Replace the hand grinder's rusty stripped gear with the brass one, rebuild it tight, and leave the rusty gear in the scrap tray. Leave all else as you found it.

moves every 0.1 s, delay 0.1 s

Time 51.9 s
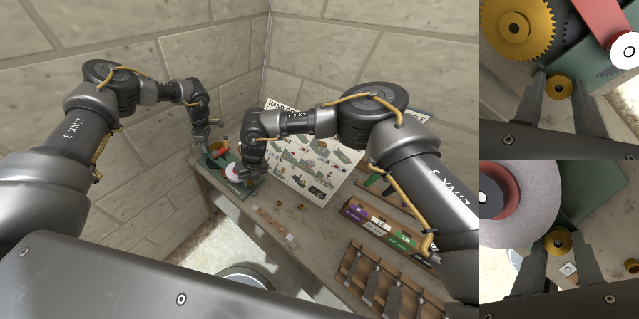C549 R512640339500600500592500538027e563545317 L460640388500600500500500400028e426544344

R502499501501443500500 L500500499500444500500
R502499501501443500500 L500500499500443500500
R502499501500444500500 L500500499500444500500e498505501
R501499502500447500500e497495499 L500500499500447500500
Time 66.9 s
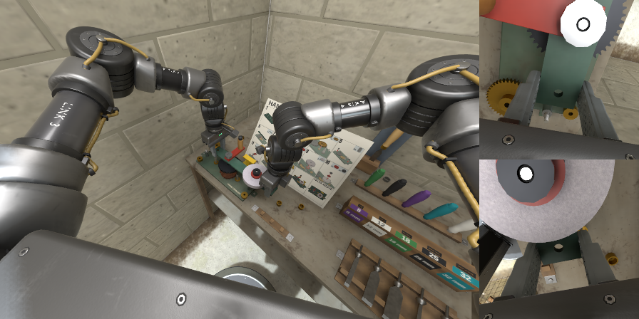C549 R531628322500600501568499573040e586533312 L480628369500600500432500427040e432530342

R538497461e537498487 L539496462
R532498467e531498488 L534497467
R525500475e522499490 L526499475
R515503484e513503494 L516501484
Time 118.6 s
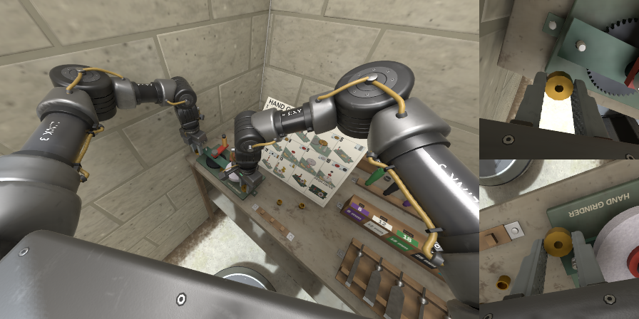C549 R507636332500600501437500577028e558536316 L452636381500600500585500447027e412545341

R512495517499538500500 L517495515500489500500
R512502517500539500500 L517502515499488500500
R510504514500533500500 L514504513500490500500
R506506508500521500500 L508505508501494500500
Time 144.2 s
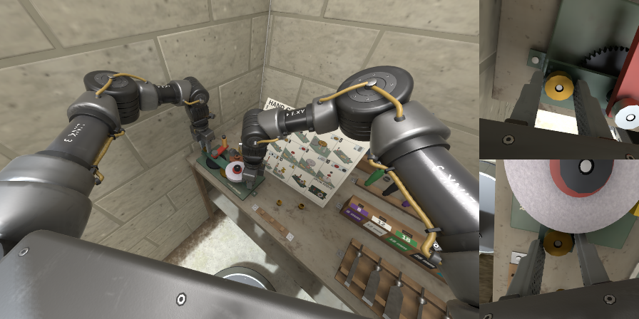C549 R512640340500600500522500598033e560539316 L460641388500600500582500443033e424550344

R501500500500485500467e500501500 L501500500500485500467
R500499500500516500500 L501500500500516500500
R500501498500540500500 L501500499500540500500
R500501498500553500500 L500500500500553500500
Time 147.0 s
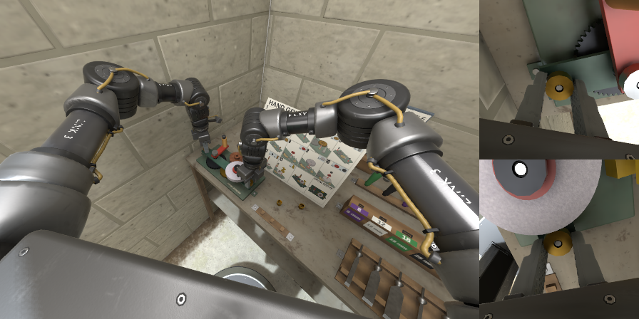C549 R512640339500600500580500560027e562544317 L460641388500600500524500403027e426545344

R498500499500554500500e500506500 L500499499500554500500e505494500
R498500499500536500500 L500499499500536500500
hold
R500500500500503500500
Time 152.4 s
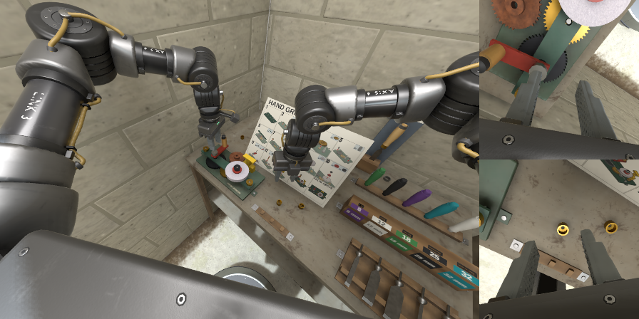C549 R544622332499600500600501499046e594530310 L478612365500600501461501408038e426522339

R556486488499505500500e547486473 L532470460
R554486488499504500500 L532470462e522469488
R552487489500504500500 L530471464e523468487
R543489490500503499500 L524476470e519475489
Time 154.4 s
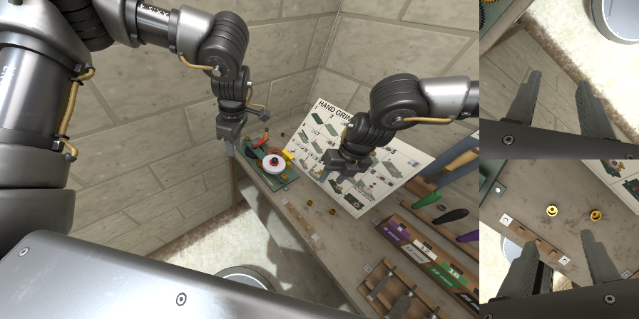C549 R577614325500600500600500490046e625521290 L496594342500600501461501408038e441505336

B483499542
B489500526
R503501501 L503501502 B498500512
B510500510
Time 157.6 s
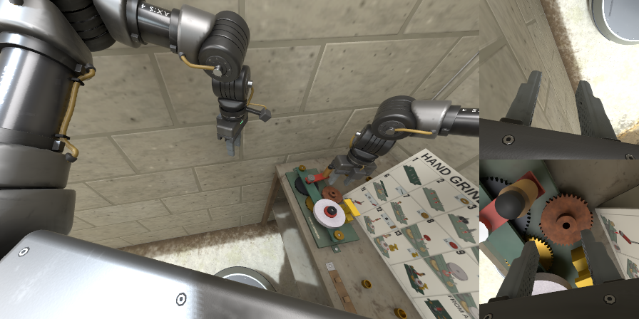C549 R595630333500600499600500491046e628533290 L497594342500600501461500408038e438505333

hold
R500500500
hold
hold
R500504499
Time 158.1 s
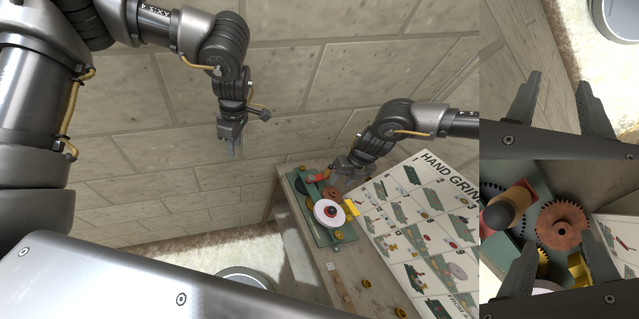C549 R596631333500600500600500491046e629534290 L497594342500600501461501408038e438505333

R500509497
R500518495501499500500
R500524494
R500526494e502514501
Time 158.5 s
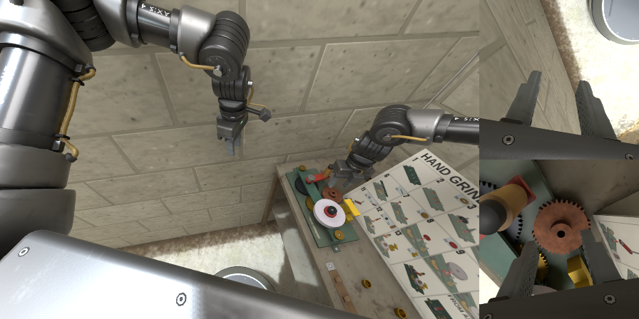C549 R597636332500600500600500492046e630537290 L497594342500600501461501408038e438505333

R501524495e500513502
R500519497e498509503
R500514499e499509502
R500508500
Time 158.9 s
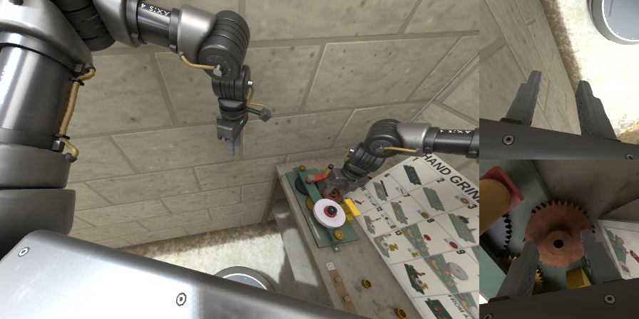C549 R597645331500600500600500492046e630542291 L497594342500600501461500408038e438505333

R500505500
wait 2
R499500500500500500460
R500500500500500500460
R500500500500500500460
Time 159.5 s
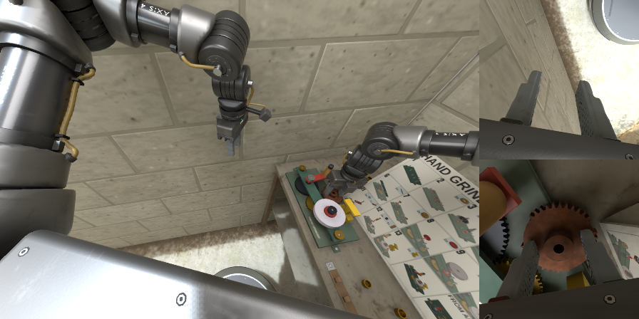C549 R597647331500600500600500492046e630544291 L497594342500600501461501408038e438505333

hold
hold
hold
hold
R500500500500500500469
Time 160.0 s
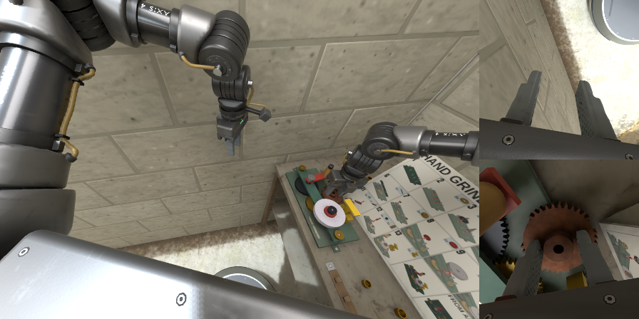C549 R597647331500600500600500492030e629544291 L497594342500600501461501408038e438505333

hold
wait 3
R500494500
R500486500
R500472500
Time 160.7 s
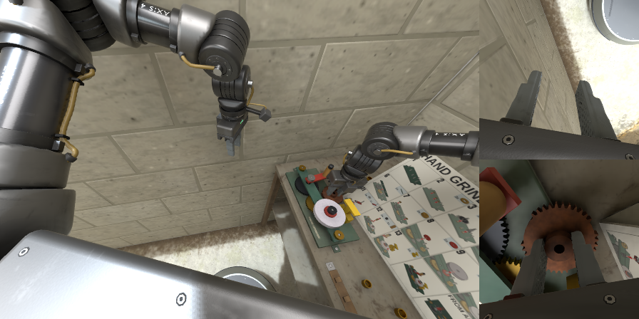C549 R597647331500600500600500492027e630543291 L497594342500600501461500408038e438505333

R500461499
R501452499
R504449499501500499500
R512449498503500497500
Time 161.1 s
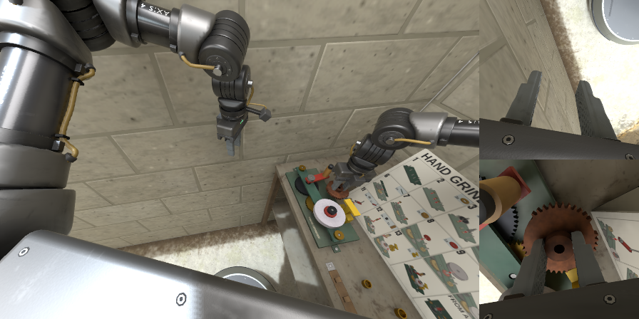C549 R597633331500600501600500492027e631535288 L497594342500600501461500408038e438505333

R520448497506500496500e509466477
R529447496508500494500e514466469
R534445495510500493500e515468465
R536445494510500492500e516473462
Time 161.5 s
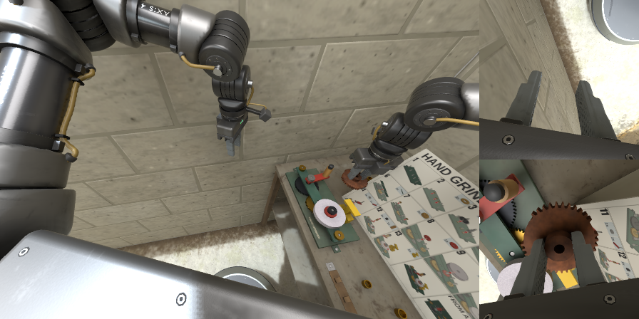C549 R604613330505600508600496492027e635522279 L497594342500600500461500408038e438505333

R537445494511500492500e512470460
R538445494511500492500e509469458
R538445495511500492500e508474458
R538446494510500492500e509482460
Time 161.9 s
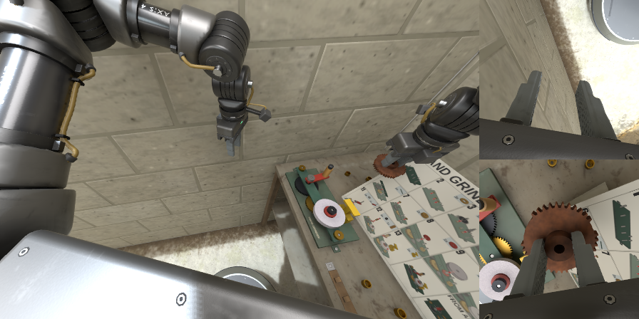C549 R619592327516596522599486490027e640511263 L497594342500600500461500408038e438505333

R539448494510500493500e506482460
R543454493508501493500e505485462
R546463491506501493500e506493467
R552475489503501493500e509503473
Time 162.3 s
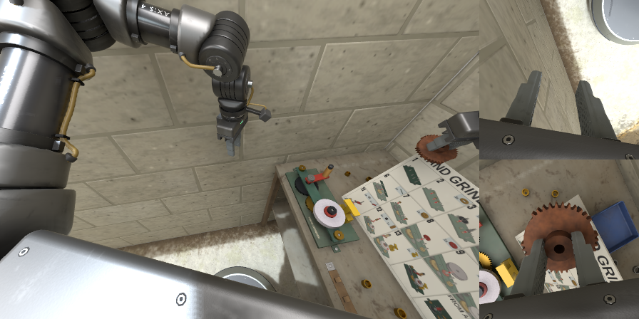C549 R635572325525591534597478488027e643504247 L497594342500600501461500408038e438505333

R555485488500501494500e511509478
R557498487497501496500e511513485
R553509487496501498500e510515491
R545523489494501501500e510519497
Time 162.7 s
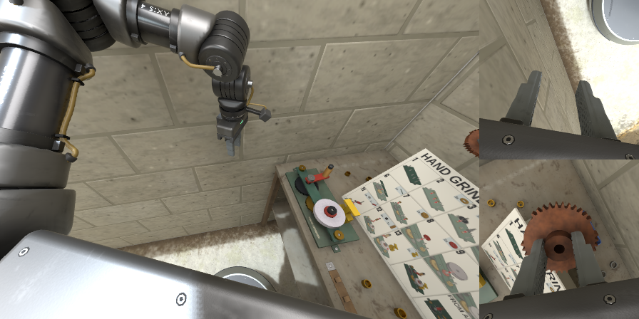C549 R656566320532588535595471487027e647507238 L497594342500600501461501408038e438505333

R535535490493501503500
R525548492492501506500
R519557493491500508500
R515560494491500510500
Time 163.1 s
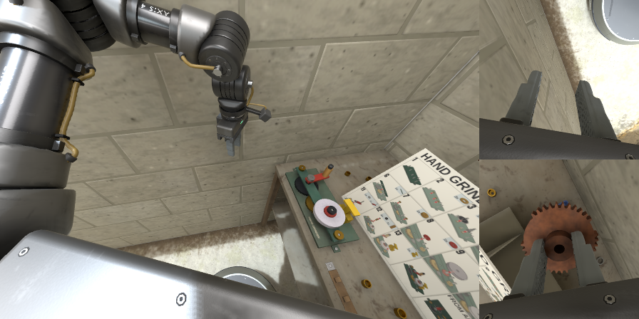C549 R672579316528592526596474488027e651515239 L497594342500600501461501408038e438505333

R514561494491500510500
R514561494491500510500e503530525
R513560494491500510500e502536529
R513558493491500510500e499537532
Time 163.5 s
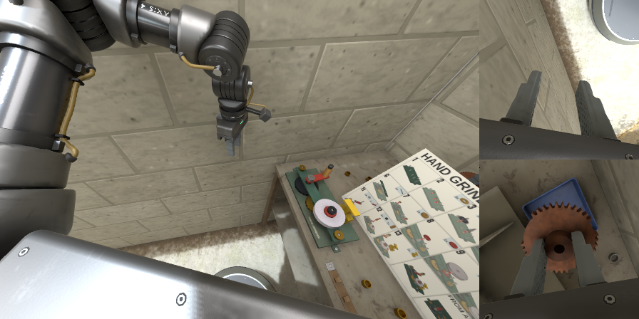C549 R678604314514598513599487491027e653525247 L497594342500600501461501408038e438505333

R512554494491500509500
R509541495493500506500
R505526497496500504500
R502510498e498513508
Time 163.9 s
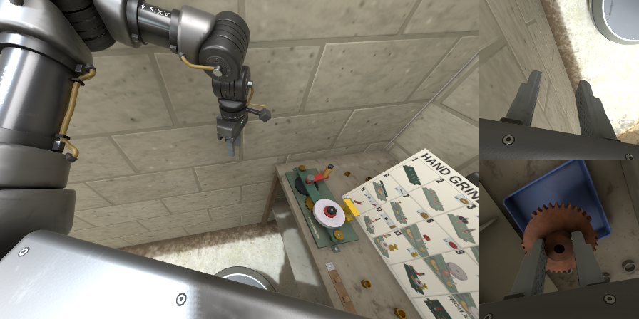C549 R683626311502600501600498492027e651538260 L497594342500600501461500408038e438505333

R500501499e500507502
Re500501500
hold
hold
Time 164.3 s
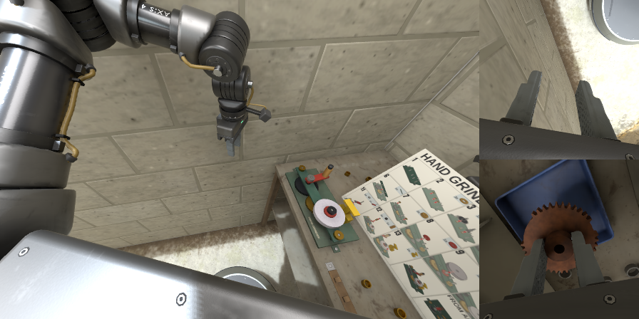C549 R684629311500600500600500492027e651542262 L497594342500600501461501408038e438505333

hold
hold
hold
R499497499
hold
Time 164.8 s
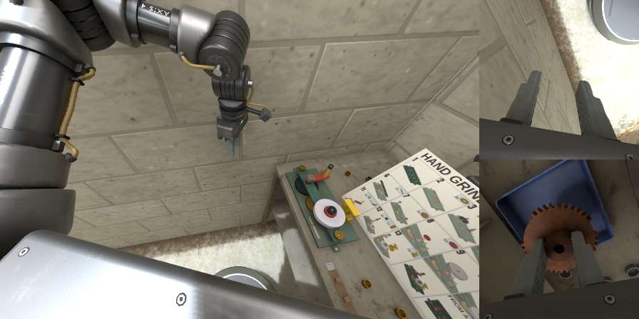C549 R684629311500600500600500492027e650542262 L497594342500600501461500408038e438505333

R499498499
hold
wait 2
R499504500
R498512500
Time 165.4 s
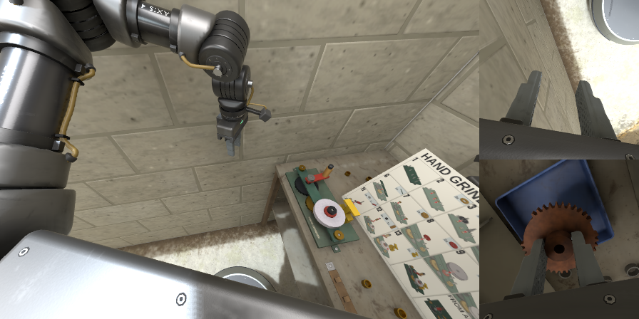C549 R683629311500600500600500492027e651541262 L497594342500600501461500408038e438505333

R498522501
R498529501
R498532501
R499531500e499524505
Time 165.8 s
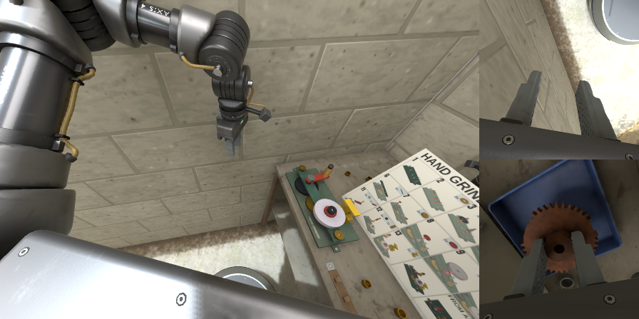C549 R683637311500600500600500492027e650546263 L497594342500600501461500408038e438505333

R499523500e499520504
R500516499e499512503
R500507500
R499503499
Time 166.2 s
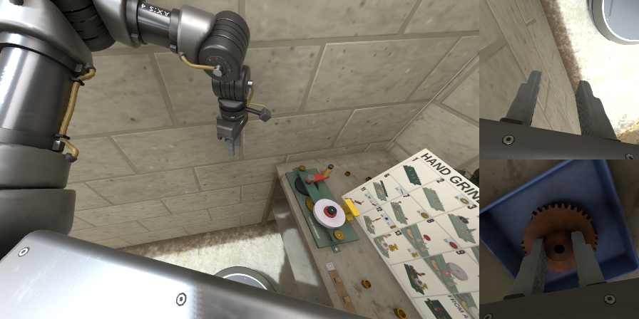C549 R683648311500600500600500492027e649554265 L497594342500600501461500408038e438505333

hold
R499500499500500500518
hold
hold
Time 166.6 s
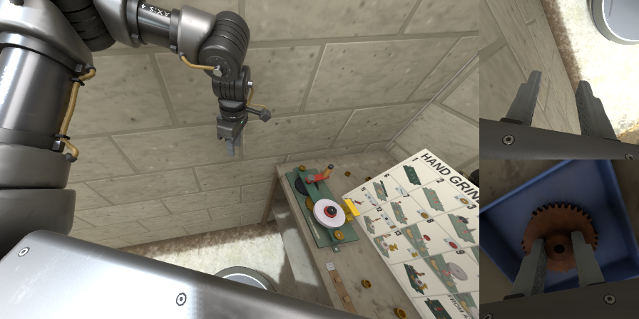C549 R683650311500600500600500492027e650555265 L497594342500600501461500408038e438505333

R500500500
hold
hold
hold
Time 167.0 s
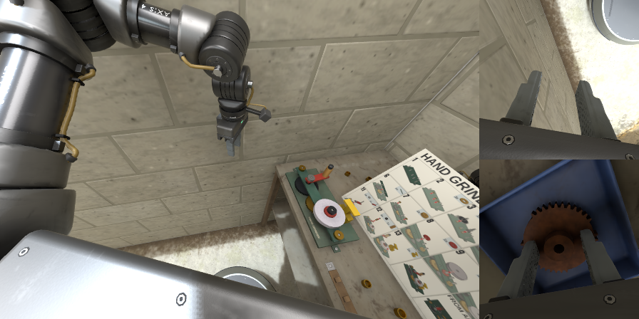C549 R683650311500600500600500492045e650555265 L497594342500600501461501408038e438505333

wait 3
R500500500
hold
hold
R500494500
R500486500
R500472500
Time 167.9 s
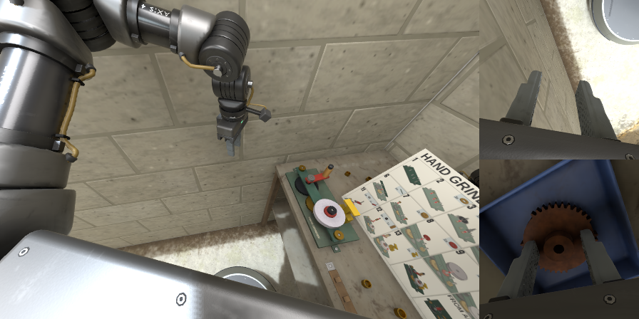C549 R683649311500600500600500492045e650554265 L497594342500600501461500408038e438505333

R500461500
R500451500
R499449500
R499450500
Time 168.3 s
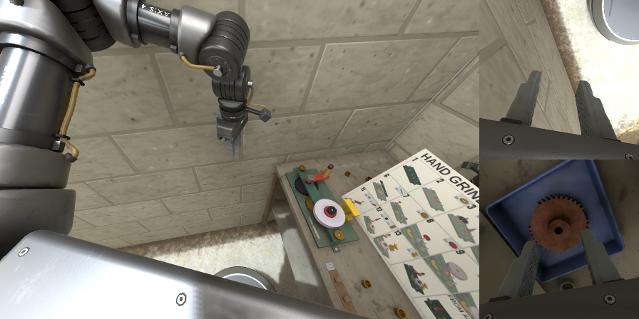C549 R683635312500600500600500492045e651546263 L497594342500600501461500408038e438505333

R500454500
R500465499
R500477500
R500490500
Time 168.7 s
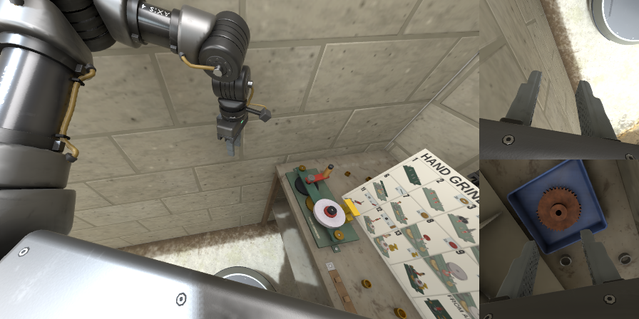C549 R683617312500600501600500492045e651537261 L497594342500600501461500408038e438505333

hold
R500500500
hold
hold
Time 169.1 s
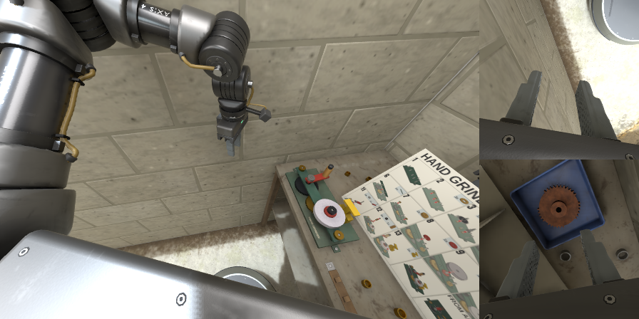C549 R683615312500600500600500492045e650536261 L497594342500600501461500408038e438505333

hold
hold
hold
hold
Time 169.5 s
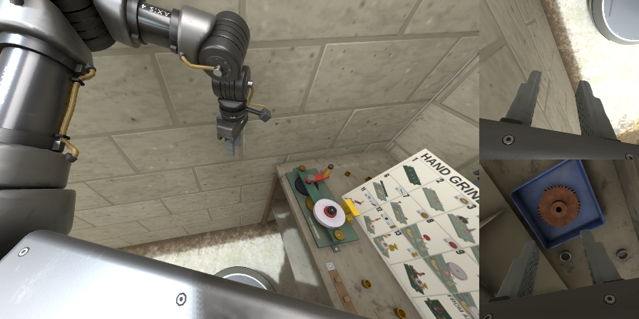C549 R683615312500600500600500492045e650536262 L497594342500600501461501408038e438505333

hold
hold
hold
hold
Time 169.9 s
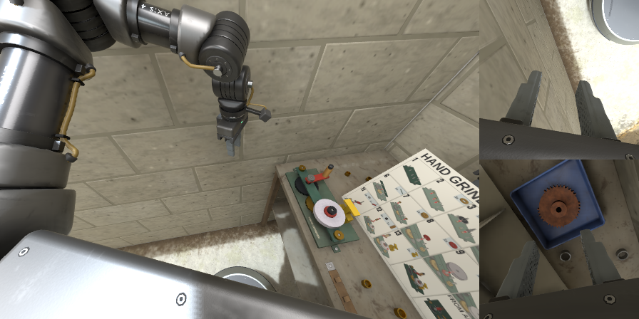C549 R683615312500600500600500492045e650536262 L497594342500600501461501408038e438505333

done
